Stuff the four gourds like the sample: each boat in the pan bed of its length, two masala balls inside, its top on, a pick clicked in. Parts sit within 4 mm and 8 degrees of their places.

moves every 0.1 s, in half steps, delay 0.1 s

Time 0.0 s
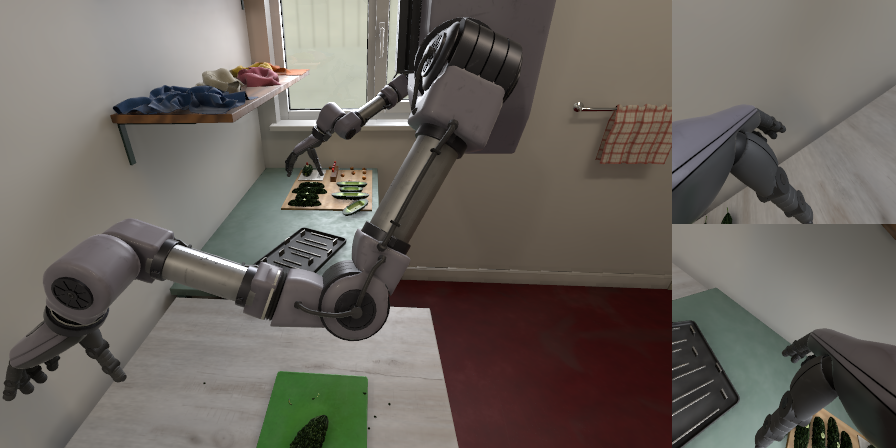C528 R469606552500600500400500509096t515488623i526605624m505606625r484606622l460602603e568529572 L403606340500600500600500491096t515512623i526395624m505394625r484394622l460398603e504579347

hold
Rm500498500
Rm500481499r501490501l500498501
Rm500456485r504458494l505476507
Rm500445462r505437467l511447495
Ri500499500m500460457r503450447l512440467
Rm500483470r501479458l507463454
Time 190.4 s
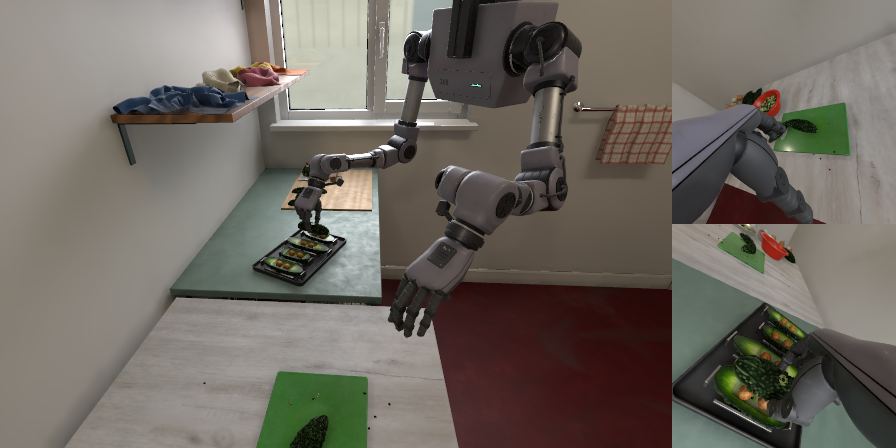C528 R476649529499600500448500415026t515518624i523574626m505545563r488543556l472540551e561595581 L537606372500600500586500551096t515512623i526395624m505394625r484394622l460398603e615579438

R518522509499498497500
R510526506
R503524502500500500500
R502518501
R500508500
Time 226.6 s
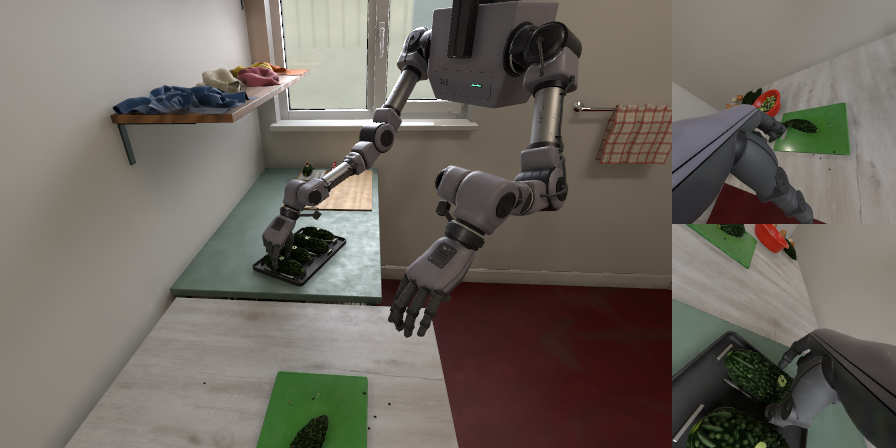C528 R452653484488599507448500414033t515513624i523579625m505544572r489540565l473538558e533574540 L537606372500600500586500551096t515512623i526395624m505394625r484394622l460398603e615579438

R500460500
R501456505500502500500
R503456514500508500500
R505462526500514500500
R507468535500520500500
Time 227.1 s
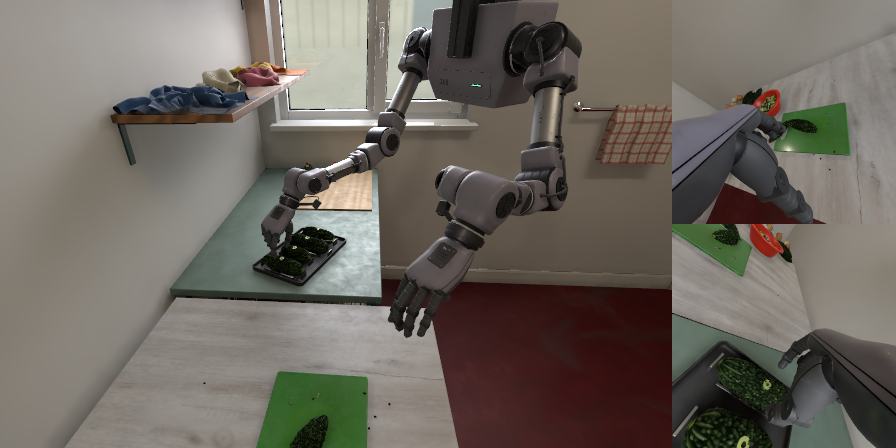C528 R453642486488599507445500416033t515513624i523579625m505543574r489540566l473538559e539579543 L537606372500600500586500551096t515512623i526395624m505394625r484394622l460398603e615579438

R505480534501516498500
R503492518501508498500
hold
hold
hold
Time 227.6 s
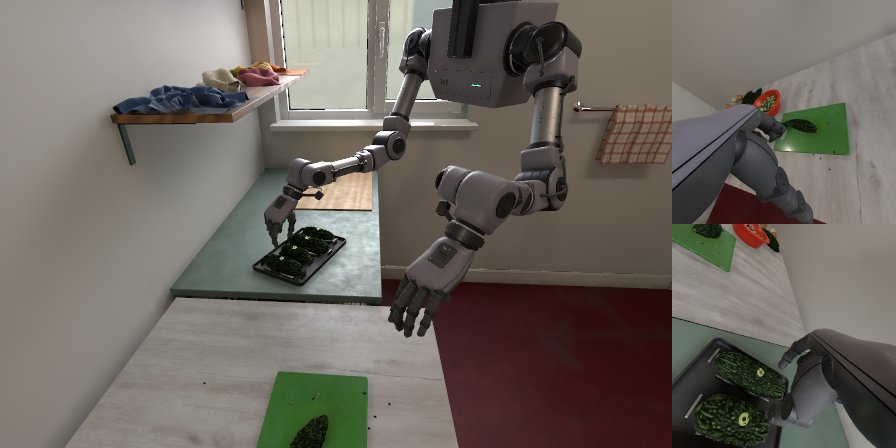C528 R453639492489599509438500421033t515513624i523579625m505543574r489540566l473538559e543581544 L537606372500600500586500551096t515512623i526395624m505394625r484394622l460398603e615579438

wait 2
Rt500497500i500504501m500500504
Rt500490501i501511502m500505523
Rt500481500i502520500m500528544
Rt500479498i502520498m500552543
Rt500485497m500555525
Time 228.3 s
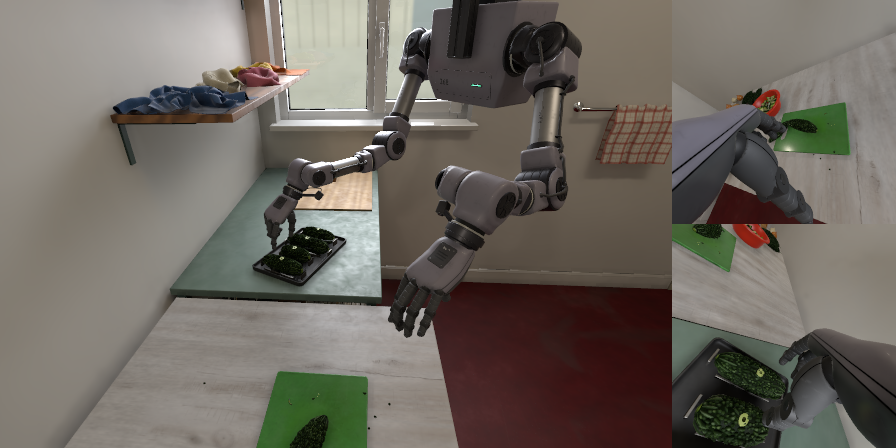C528 R453639491489599509438500421063t515499625i525596627m505558611r489540566l473538559e542581544 L537606372500600500586500551096t515512623i526395624m505394625r484394622l460398603e615579438

Rt500492498i501506498m500533506
Rm500516500
Rm500506500
hold
R500494507t501509502i500499500m500494500
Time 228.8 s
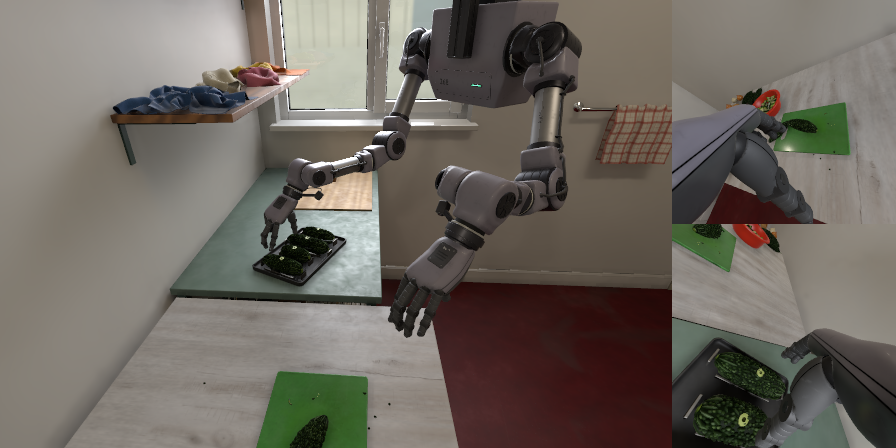C528 R453639491489599509438500421096t514487623i526602626m505606625r489540566l473538559e542581544 L537606372500600500586500551096t515512623i526395624m505394625r484394622l460398603e615579438

R502480524500502500500t501513502i500496500m500490500
R501474548500508500500t500514501i499494499m500488500
R503482568498520499500t500512500i500495498m500489500
R504490586498532499500t500511500m500489500
R506494609499544497500t500511500i500496499m500489500
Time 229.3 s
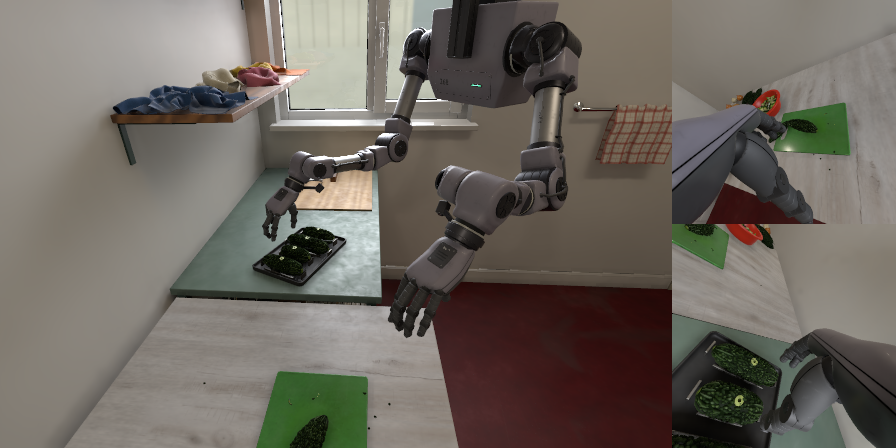C528 R454635502490599509431500428072t515505624i525592626m505591625r489540566l473538559e548586552 L537606372500600500586500551096t515512623i526395624m505394625r484394622l460398603e615579438

R506496625499552497500t500511500i499493500m500489500
R504500631498554499500t500511500i499490500m500489500
R504500636498556499500t500510500i499489500m500489500
R504500636498556499500t500509500i499490500m500489500
R504500636498556499500t500502500i499490500m500495500
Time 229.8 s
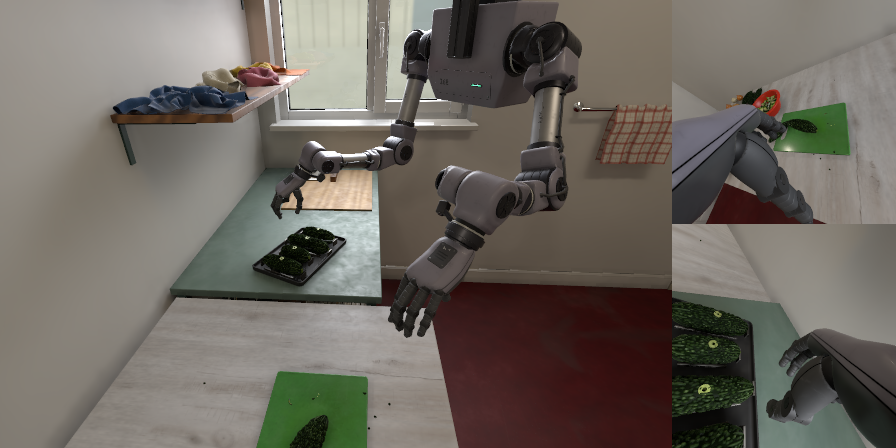C528 R456634535496599510406500467040t515521625i523580625m505573625r489540566l473538559e555593572 L537606372500600500586500551096t515512623i526395624m505394625r484394622l460398603e615579438

R505500634498556499500t500502500i499490500m500496500
R507500635500556500500t500502500i500495500
R506500637500556500500t500499500i500499500m500499500
R507502635500554500500t500505499i500499500m500497499
R508500636498554499500t500501500i500499500m500500501
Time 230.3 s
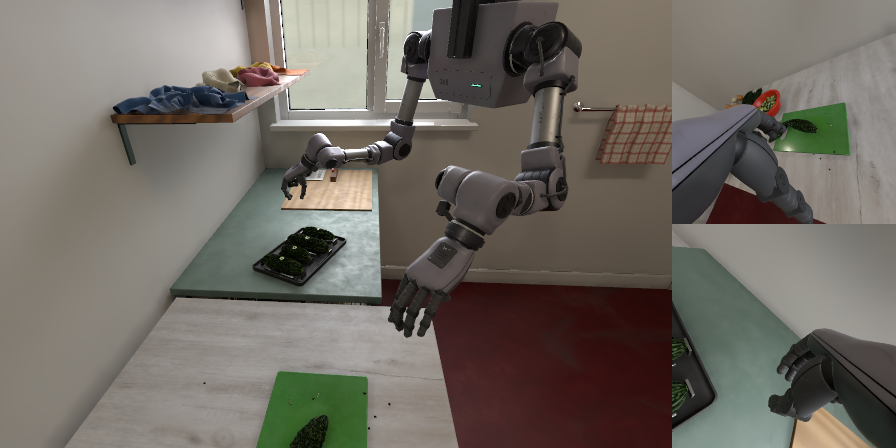C528 R458634570501600508401500516030t515524625i523570625m505568625r489540566l473538559e556593597 L537606372500600500586500551096t515512623i526395624m505394625r484394622l460398603e615579438

R513500632498554499500t500502500m500499500
R516500631499554502500t500499500i500499500m500501500
R520502632499556502500i500499500
R524500634499556502500
R528498634499556502500
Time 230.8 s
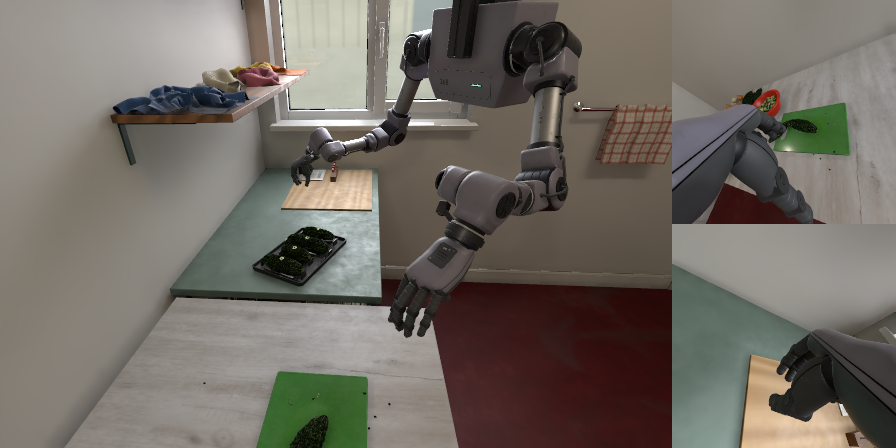C528 R462634605504600505421500561027t515526624i522568625m505567625r489540566l473538559e555583624 L537606372500600500586500551096t515512623i526395624m505394625r484394622l460398603e615579438

R531500629500554500500
R538500631500556500500
R539500629499554502500
R540498627499554502500
R542498631499556502500
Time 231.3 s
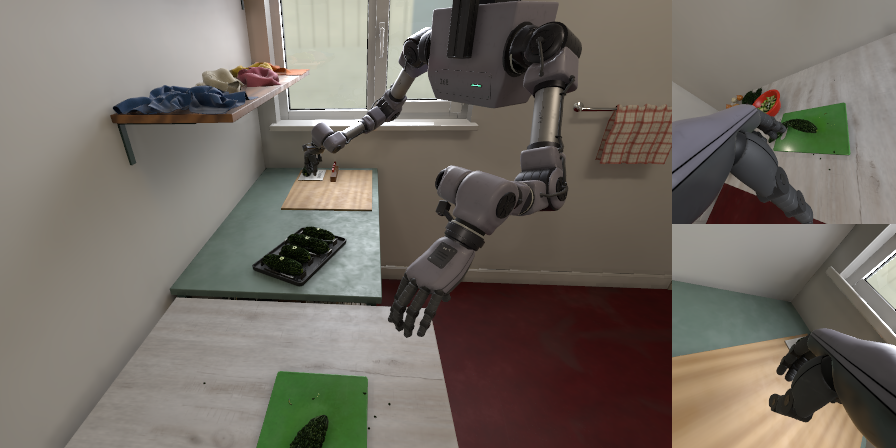C528 R471634639504600501459500591027t515525624i522568625m505568625r489540566l473538559e552560649 L537606372500600500586500551096t515512623i526395624m505394625r484394622l460398603e615579438

R541498628499556502500
R541500625500554500500
R541498625502554501500
R542498626502556501500
R543500629501556503500
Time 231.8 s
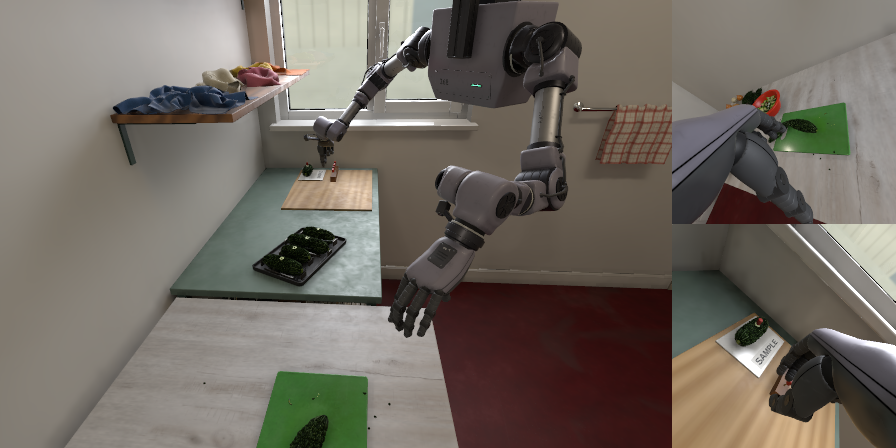C528 R482634672502600500508500600027t515525624i522568625m505568625r489540566l473538559e541531660 L537606372500600500586500551096t515512623i526395624m505394625r484394622l460398603e615579438

R541502625501554503500
R539504617502550501500
R537510604500546500500
R529518579500536500500
R520526547502522501500
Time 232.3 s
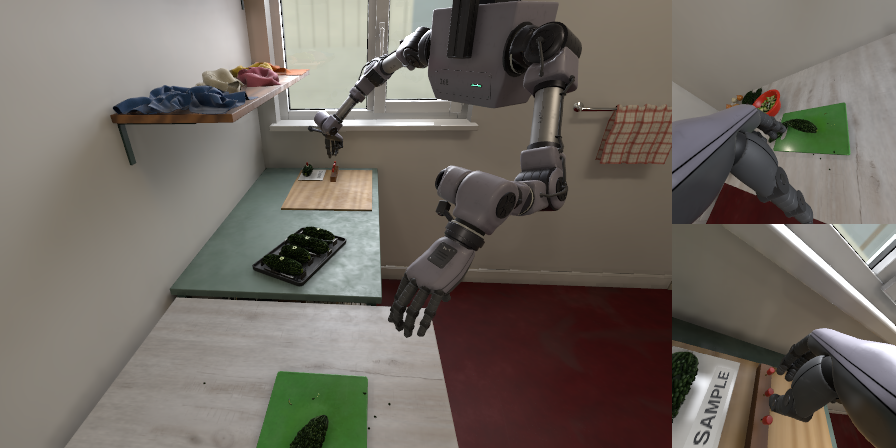C528 R492635703500600499551501586027t515525624i522568625m505568625r489540566l473538559e543540657 L537606372500600500586500551096t515512623i526395624m505394625r484394622l460398603e615579438

R511528521503510499500
R504518505501504498500
hold
hold
hold
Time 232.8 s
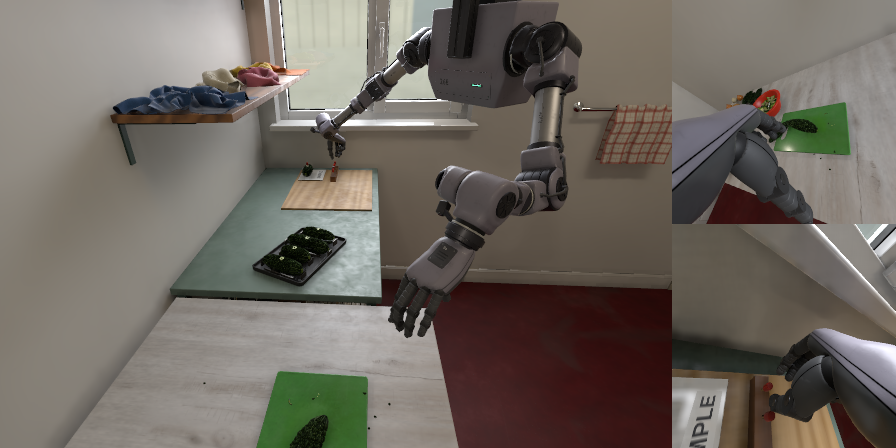C528 R494639707500600500558501582027t515525624i522568625m505568625r489540566l473538559e543549653 L537606372500600500586500551096t515512623i526395624m505394625r484394622l460398603e615579438

hold
hold
hold
R500510504
R500522507t500504500i500498500m500498500
R501532505t500501500i500499500m500499500
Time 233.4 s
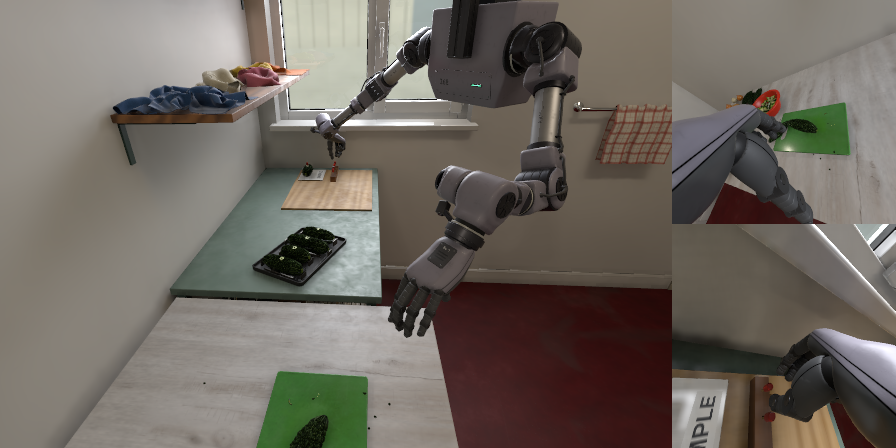C528 R494641708500600500558500582027t515525624i522568625m505568625r489540566l473538559e543552651 L537606372500600500586500551096t515512623i526395624m505394625r484394622l460398603e615579438

R501534503t500502500i500499500
R499530502t499500500
R500522500
R500512500
R500504500
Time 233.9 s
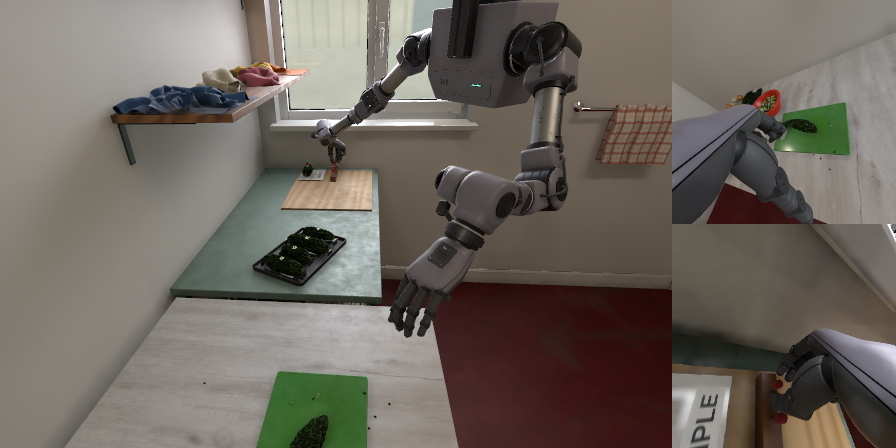C528 R494648708500600499558501582024t515527624i522567625m505567625r489540566l473538559e538561643 L537606372500600500586500551096t515512623i526395624m505394625r484394622l460398603e615579438

Rt501500500
hold
Rt500501500i500499500m500499500
Rt500504500i500496500m500496500
Ri500496500
Rt500504500i500495500m500495500
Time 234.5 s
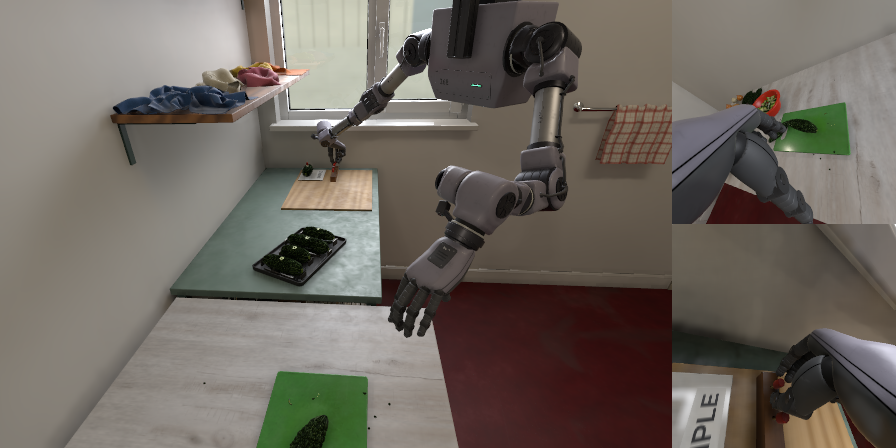C528 R494648708500600500557500582018t515530624i522564625m505563625r489540566l473538559e538561643 L537606372500600500586500551096t515512623i526395624m505394625r484394622l460398603e615579438

Rt500504500i500495500m500495500
Ri500495500m500495500
Rt500504500i500495500m500495500
Rt500504500i500495500m500495500
Rt500502500i500500499m500495500
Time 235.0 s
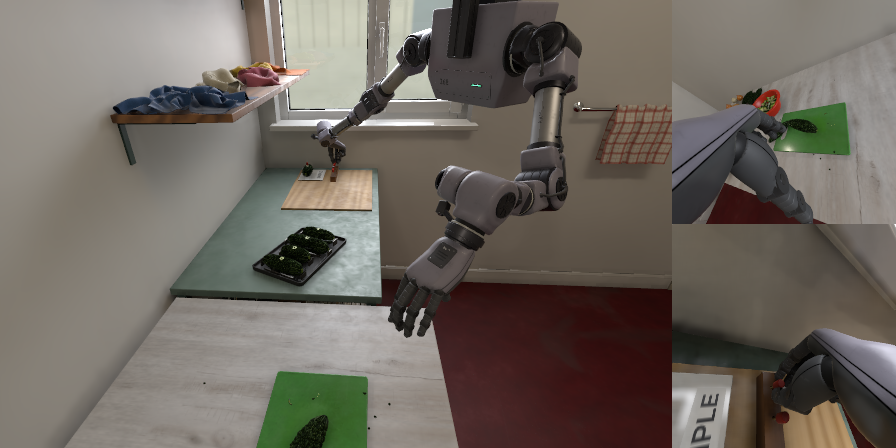C528 R494648708500600500557500582007t515535625i521558626m505556625r489540566l473538559e538561643 L537606372500600500586500551096t515512623i526395624m505394625r484394622l460398603e615579438

Rt500499500i500500499m500495500
Rt500503499i500496499m500500499
Rt501508498i499493499m500499499r500500499l500500499
R500498500t501509497m500499498r500500497l500500497
R499480502
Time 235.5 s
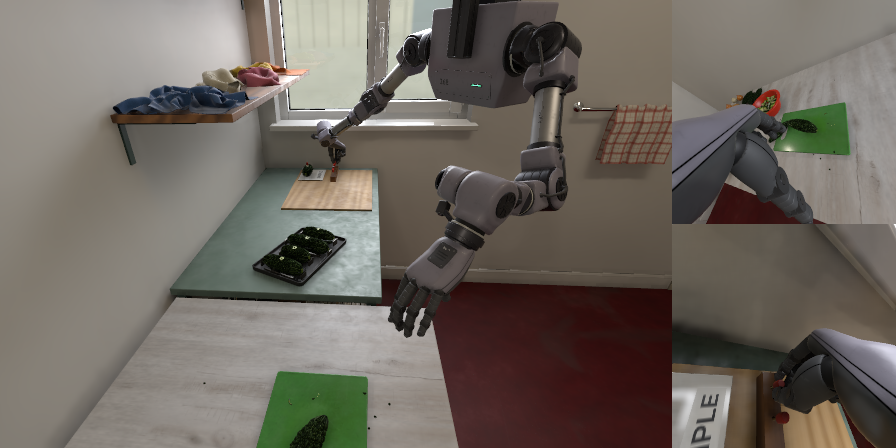C528 R494648708500600500557500582004t515536624i521558626m505553624r489540564l473538558e539561643 L537606372500600500586500551096t515512623i526395624m505394625r484394622l460398603e615579438

R499460502t501508498i499493498r500500497l500500498
R496440495502498501500t501508498i499492497m500499500r500500497l500500498
R490434482500496500500t502509497i499491497l500500498
R480436460498494499500t502511497m500498500r500500497l500500498
R469446439498492499500m500498499l500501498
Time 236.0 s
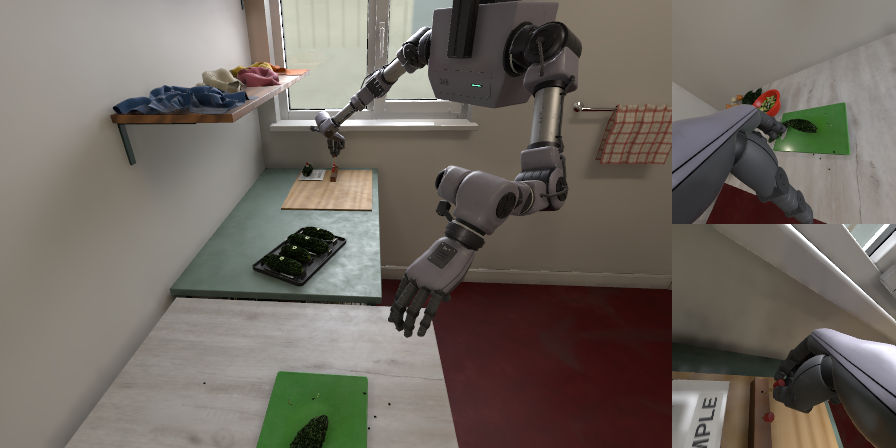C528 R492634705499600501555500583003t514537624i521557626m505552624r489540560l473538554e543539657 L537606372500600500586500551096t515512623i526395624m505394625r484394622l460398603e615579438

R460462415498488499500i499491497r500501497l500501498
R455474398498484499500l500501498
R452484391499478497500
R448490389499474497500r500501499l500501499
R444498384498470499500
